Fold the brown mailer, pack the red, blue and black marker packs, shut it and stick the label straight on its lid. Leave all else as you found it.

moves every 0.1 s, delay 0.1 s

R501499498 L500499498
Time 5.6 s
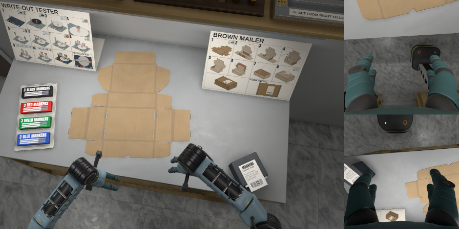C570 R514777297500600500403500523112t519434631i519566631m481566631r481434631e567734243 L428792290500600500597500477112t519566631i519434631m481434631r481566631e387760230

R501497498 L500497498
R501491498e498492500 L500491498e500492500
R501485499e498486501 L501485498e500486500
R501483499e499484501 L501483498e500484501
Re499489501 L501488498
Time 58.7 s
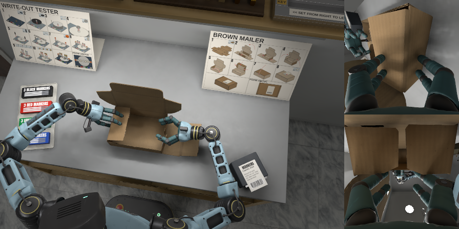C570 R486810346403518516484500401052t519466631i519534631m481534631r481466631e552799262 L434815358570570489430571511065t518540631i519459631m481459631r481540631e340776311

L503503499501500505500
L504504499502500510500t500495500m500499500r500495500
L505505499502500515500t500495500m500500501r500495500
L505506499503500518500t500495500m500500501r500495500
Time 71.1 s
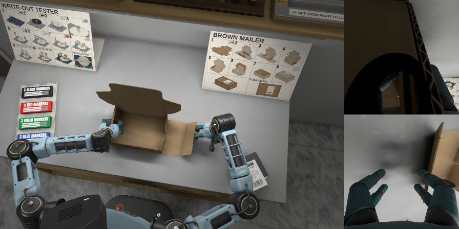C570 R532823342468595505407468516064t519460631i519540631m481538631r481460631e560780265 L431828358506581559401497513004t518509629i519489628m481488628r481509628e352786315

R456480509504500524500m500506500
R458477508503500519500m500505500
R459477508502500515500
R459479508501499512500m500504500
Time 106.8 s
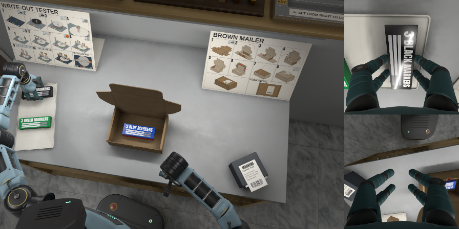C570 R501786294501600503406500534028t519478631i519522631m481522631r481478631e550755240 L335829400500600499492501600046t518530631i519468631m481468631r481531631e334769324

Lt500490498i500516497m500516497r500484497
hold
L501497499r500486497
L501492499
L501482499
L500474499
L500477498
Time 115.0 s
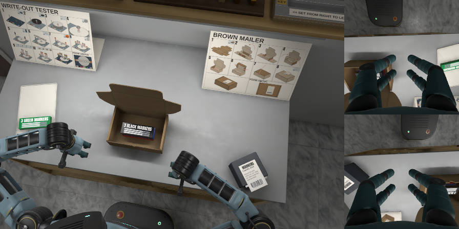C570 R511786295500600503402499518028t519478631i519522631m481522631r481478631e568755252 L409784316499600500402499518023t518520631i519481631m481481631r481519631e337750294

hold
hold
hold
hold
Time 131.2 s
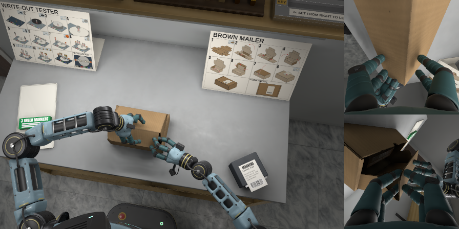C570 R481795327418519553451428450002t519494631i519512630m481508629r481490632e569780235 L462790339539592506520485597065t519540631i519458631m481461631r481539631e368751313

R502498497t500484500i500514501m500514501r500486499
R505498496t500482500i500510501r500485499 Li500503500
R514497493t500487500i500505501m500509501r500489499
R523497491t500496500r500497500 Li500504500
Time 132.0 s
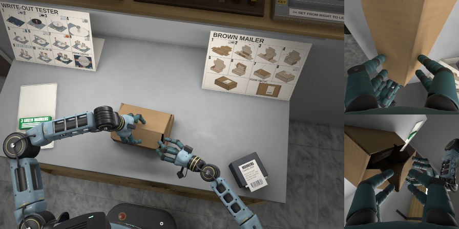C570 R492793324418520553451428451029t519477631i519522631m481521631r481477631e571773228 L463791339540592506520485597065t519540631i519459631m481461631r481539631e368751313

R540521562474501490500
R533527574470502487500
R520531583468503485500 Lt499500500
R507532588468503485500i500499500 Li500504500
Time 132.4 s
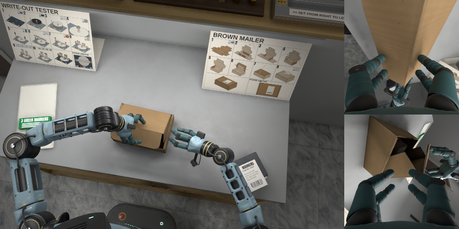C570 R504800342420540545444423469028t519477631i519522631m481522631r481477631e566781247 L463791339539592506520485597064t519540631i519459631m481461631r481539631e368751313

R492533584468503485500t500503499i500494498m500495499r500505499
R477533575470503485500t500503500i500498500m500497500r500503500
R457531557478503488500t500502500i500495499m500496499r500504499 Lt501500500
R443529540t500501501i500501501m500500501r500500501 Li500504500
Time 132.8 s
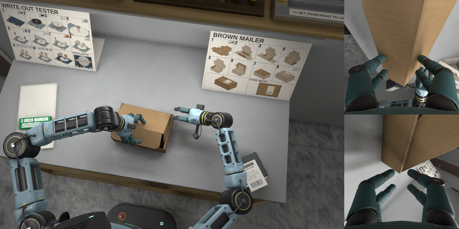C570 R503812368428563529434425496023t519480630i519519631m481519630r481480631e546779278 L463791339539592506520485597064t518540631i519460631m481461631r481539631e368751313

R445524520t500502500i500496499m500497500r500504499
R457518504t500499500i500501500m500502500r500499500 Li500504500
R475511497t499500500i500502500m500501500r500499500
Lt500499500
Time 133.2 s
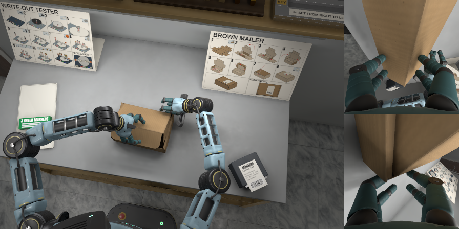C570 R488819375431568525430429503020t519480631i519517630m481519630r481482630e536779285 L463791339540592506520485597064t519541631i519460631m481461631r481539631e368751313

Ri500503501
hold
R496501498t501500500i500503501
hold
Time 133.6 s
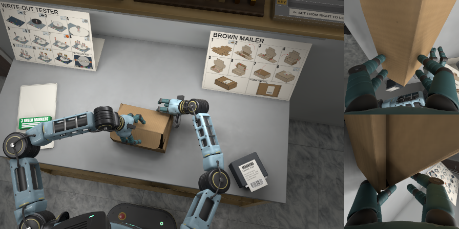C570 R487820375432568525430429503021t518481631i519518630m481520630r481480631e536780285 L463791339539592506520485597064t519540631i519459631m481461631r481539631e368751313

Ri500503501 L500500500
Ri500504502 L501503503502502499500i500506499
L502507506503504499500
L503511509
L503513511500502500500i500507500
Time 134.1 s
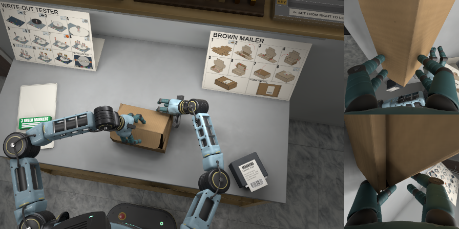C570 R486820375432568525430429503022t519480631i519519631m481520630r481480631e536780285 L463792340540592506522484596065t519540631i519458631m481461631r481539631e369752313

L504513513497501500500
Ri500504501 L503513513495500501500
L502516509i500508500
L501518503500500500500
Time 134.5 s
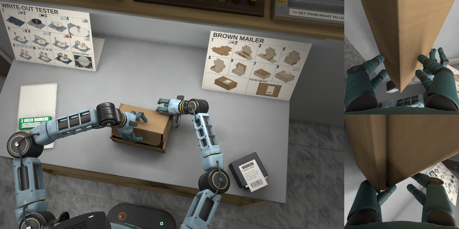C570 R486820375432568525430429503022t519480631i519519631m481520630r481480631e536780285 L464796343539592503524487596066t519540631i519458630m481461631r481539631e372754314

L500520498505500498500i500509501
L498520494509500497500
L498520491512500497500t500499501i500510501
L497518489512500497500
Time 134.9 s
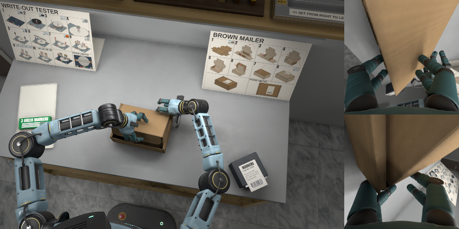C570 R486820375432568525430429503023t519480631i519520631m481520630r481480631e536780285 L464801343540591508524481595067t518541631i519458631m481461631r481539631e369756314

L498515490506500498500t500498501i500511500
L498513491498500500500
L499510493491501501500t500498500i500505499m500502500r500498500
L499509494487501503500t500494500i500506499m500507500r500493500
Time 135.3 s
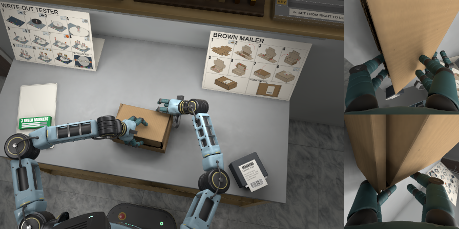C570 R486820375432568525430429503023t519480631i519520631m481520630r481480631e536780285 L463805340542590514523475594067t518543631i519460632m481461631r481539631e366758313

L499506495488501502500t500492500i500508499m500510500r500490500
Li500508499m500509499
Lt500490500i500510499m500509499r500492499
Lt501490500i500507499m500507499r500496499
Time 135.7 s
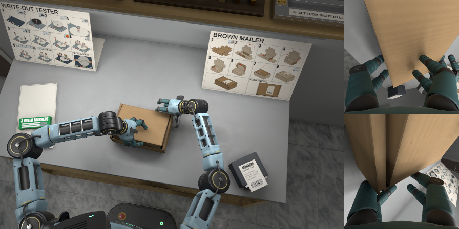C570 R486820375432569525430429503024t519480631i519521632m481520630r481480631e536780285 L463807339540592505524484596066t518544631i519462631m481465631r481531631e368758314

Lt501492500i500504500m500504500r500501500
Ri500502500 Lt501493500i500502500m500502500r500504501
L500501498t500494500i500501500m500501500r500506501
L499492495i500501500m500500499
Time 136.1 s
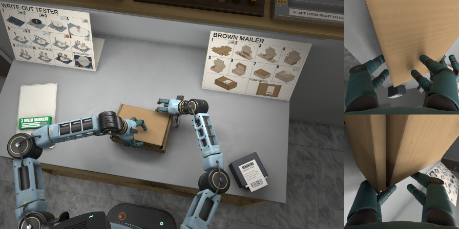C570 R486820375432569525430429503024t519480631i519521631m481520630r481480631e536780285 L463807339540592505524484596066t518544631i519462631m481465631r481531631e368758314

L498482491t500495500i500499500r500504500
Ri500501500 L496476483496499501500m500499500
R501498499 L494478475494499501500t501500500i500498500m500495500r500506500
R507492503500501500500 L493492472494500502500t500501500e495494498
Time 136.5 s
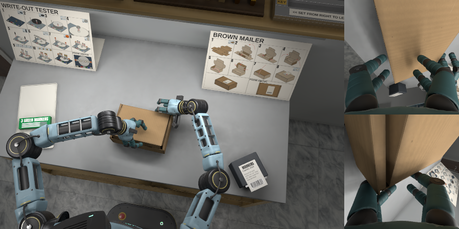C570 R486820375432569525430429503025t519481631i519521631m481520630r481480631e536780285 L462802336539592503524487596062t518539631i519461631m481465631r481535631e367756313

R515485507500502499500t500497500i500503500m500503500r500497500 L494508474495500501500m500496500
R522478506499503497500i500502500 L495521480
R526474501497504494500i500501499 L497527487
R529470493493503490500i500499499 L498527492r500501500
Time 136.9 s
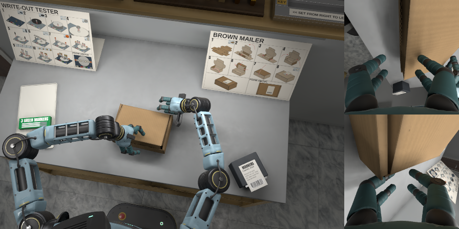C570 R490816377433570526429430505029t519478631i519523631m481522631r481478631e537776285 L461804329539592498524492597064t518541631i519460631m481461631r481539631e365757313

R531467486490503487500i500499500 L499525494
R533464477488502485500 L499519496t501497500
R536462470488502483500 Lt501497501
R539460461488501483500
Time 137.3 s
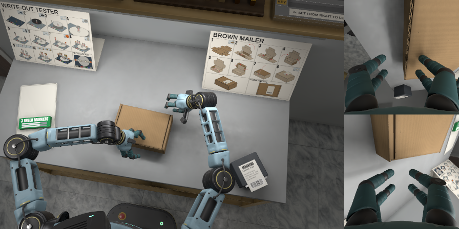C570 R500806372444580521421441514029t519478631i519523631m481522631r481477631e542768284 L460811328538592498524492597065t518541631i519460631m481460631r481540631e364760312

R539460456488501483500 L500501498t500497501
R530470465490501488500 L500494499
L499485501499502501500t501496500
R507493490 L494474508500513505500t501496500
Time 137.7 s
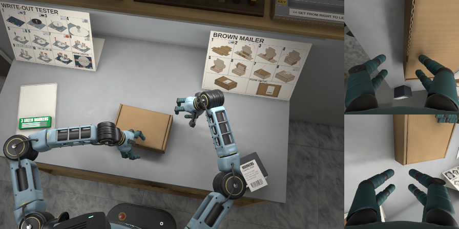C570 R512795361458590512413456521028t519478631i519522631m481522631r481477631e548761280 L460811327538592498524492597064t518540631i519460631m481460631r481540631e364759312

L488467516503525510500t500506500i500494500m500494500r500506500
L481467525505537514500t500519500i500482500m500482500r500518500
L474471530506544517500t499520500i500482500m500481500r500519500
L465475535507549519500m500486500
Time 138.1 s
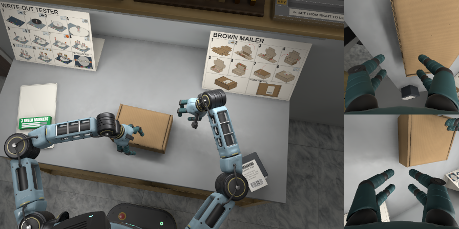C570 R513794359459591510412458522028t519478631i519522631m481522631r481477631e549761280 L456802333527596493549493587083t519550632i519451632m481451631r481549632e369754314

L456479539508551520500
L445484543508553521500
L440488544508551521500r500501500
L453492533506538516500
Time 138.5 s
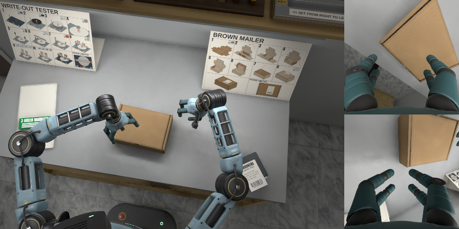C570 R513794359459591510412458522028t519478631i519522631m481522631r481477631e549761280 L442796345503600493588501548101t518559631i519442631m481441631r481559631e373750314

L471495519
L487498508
L495499502501503502500
hold
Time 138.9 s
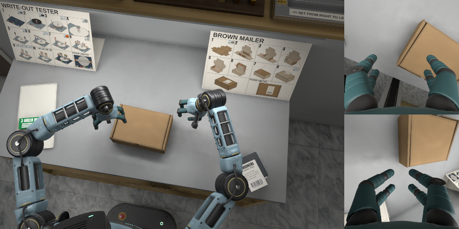C570 R513794359459591510412458522028t519478631i519522631m481522631r481477631e549761280 L433794352491600497596510524101t518559631i519442631m481441631r481559631e373748314

hold
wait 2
B498496500
B496489501
B492481502
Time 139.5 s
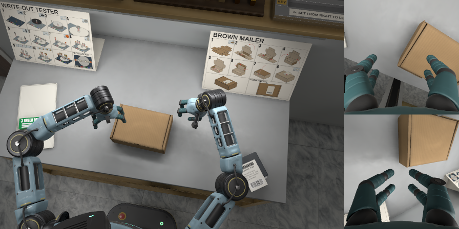C570 R513794359459591510412458522028t519478631i519522631m481522631r481477631e550761279 L433795352490599497597510524101t518559631i519442631m481441631r481559631e374748313

B489473503
B485465503
B483458503
B480453504
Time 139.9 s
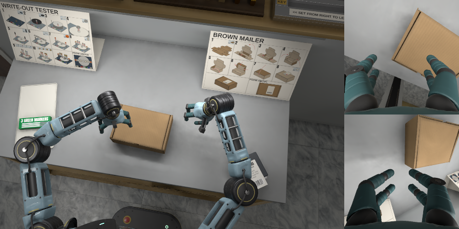C570 R523794352459591510412458521028t519478631i519522631m481522631r481477631e562761271 L443794345490599497596510525101t518559631i519442631m481441631r481559631e386748304

B478447505
B476442505
B474438505
B473435506
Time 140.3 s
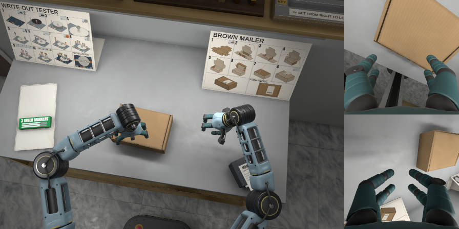C570 R542794340459591509411458520028t519478631i519522631m481522631r481477631e583761259 L462794331490599497596510526101t518559631i519442631m481441631r481559631e406748290

B472433506
B472432506
B472432506
B473433506
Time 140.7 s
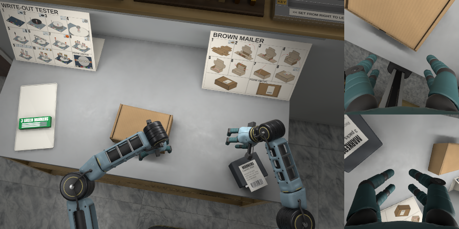C570 R566794325459591509411458518028t519478631i519522631m481522631r481477631e608761246 L486794315490599497596510528101t518559631i519442631m481441631r481559631e431748273

B473435506
B474438505
B475441505
B477446505
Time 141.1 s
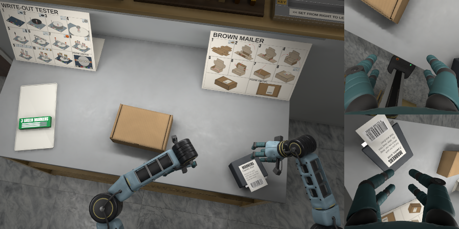C570 R589794312458591508411458517028t519478631i519522631m481522631r481477631e631761233 L509794300490599497595510529101t518559631i519442631m481441631r481559631e454748257

B480451504
B483458503
B485464503
B488472503
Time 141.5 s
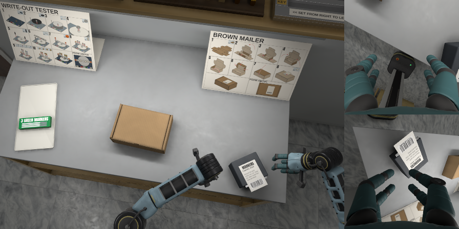C570 R606794302458591507411458516028t519478631i519522631m481522631r481477631e648761225 L526794290490599497595511530101t518559631i519442631m481441631r481559631e470748247

B491479502
B495487501
hold
hold
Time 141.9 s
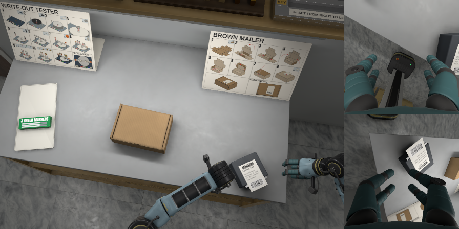C570 R613794298458591507411458515028t519478631i519522631m481522631r481477631e654761222 L533794286490599497595510531101t518559631i519442631m481441631r481559631e476748243

hold
hold
hold
hold
